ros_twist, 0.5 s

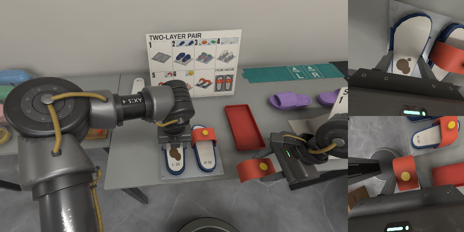R 374 -65 173, 0 34 -94, 100 1 0, 51. L 512 176 56, 0 0 -100, 0 -100 0, 67. Base. Camera 257 195 640, 56 -4 -83, -7 -100 0

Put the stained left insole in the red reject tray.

right_twist: {linear: {x: 0.000, y: 0.000, z: 0.000}, angular: {x: 0.00, y: 0.00, z: 0.00}}
right_gripper: {position: 0.041}
left_twist: {linear: {x: -0.010, y: -0.074, z: 0.134}, angular: {x: 0.00, y: 0.01, z: 0.24}}
left_gripper: {position: 0.057}
cmd_vel: {linear: {x: 0.000, y: 0.000}, angular: {z: 0.000}}
